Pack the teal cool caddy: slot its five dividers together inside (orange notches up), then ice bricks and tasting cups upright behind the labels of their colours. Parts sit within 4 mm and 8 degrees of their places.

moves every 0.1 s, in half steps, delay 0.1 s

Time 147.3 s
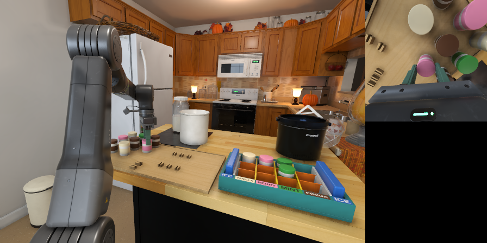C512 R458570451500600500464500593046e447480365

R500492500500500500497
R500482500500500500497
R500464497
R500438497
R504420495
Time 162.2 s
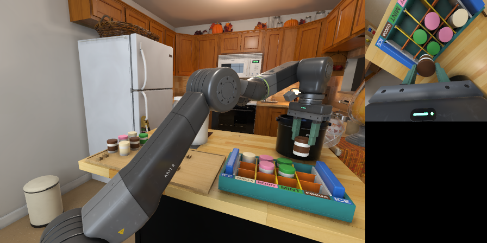C512 R603548393500600500464500593046e518504360

R502512497
hold
R497498500
hold
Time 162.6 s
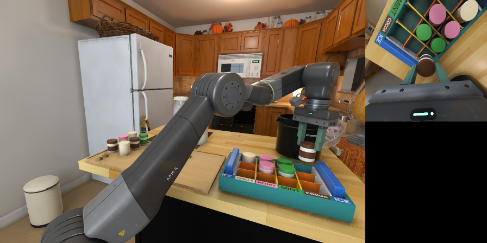C512 R606551392500600500464500593046e520505359

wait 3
R496498502
hold
R496498499
hold
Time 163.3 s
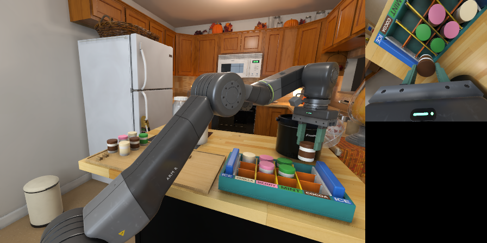C512 R605551392500600500464500593046e519505360

hold
R498510499
R498524499
R498544499
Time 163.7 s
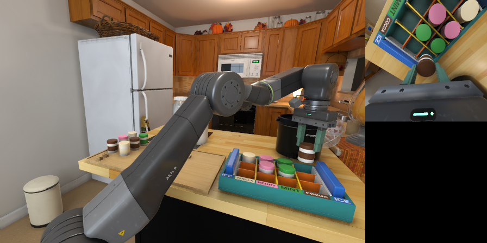C512 R605554392500600500464500593046e519505359

R498560499
R498558499
R498546499
R497532500
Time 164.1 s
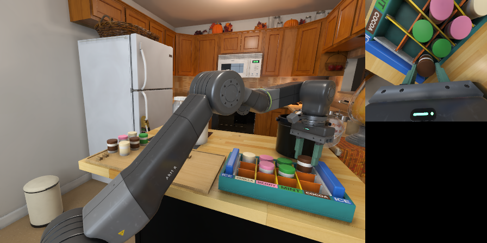C512 R605565392500600500464500593046e519504359

R497520500501500498511
R497508500
hold
hold
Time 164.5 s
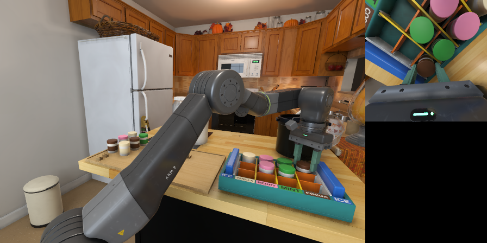C512 R605569392500600500464500593046e518504359

hold
hold
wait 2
R498488499
R497472498
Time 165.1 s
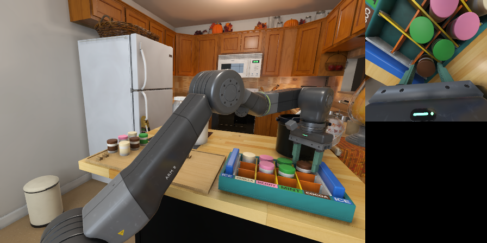C512 R605569392500600500464500593057e518504359

R490452500
R476438504
R445448515
R413468523
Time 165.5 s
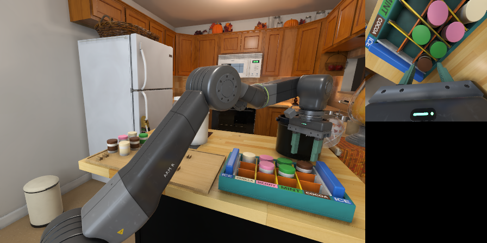C512 R599558394501600501464500593057e513499358

R397482528
R395490530
R397496528
R397498528
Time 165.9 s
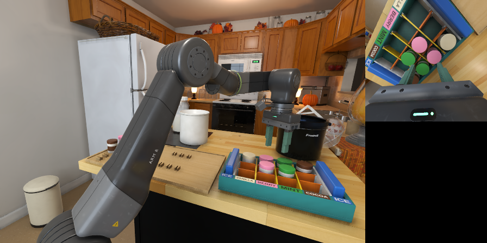C512 R577555400501600500464500593057e496486355

R395498530
R395498530
R397498528
R397498528
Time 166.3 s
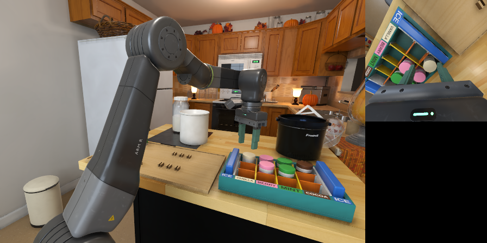C512 R554555407501600500464500593057e481479352

R397498528
R397498528
R397498528
R396498525
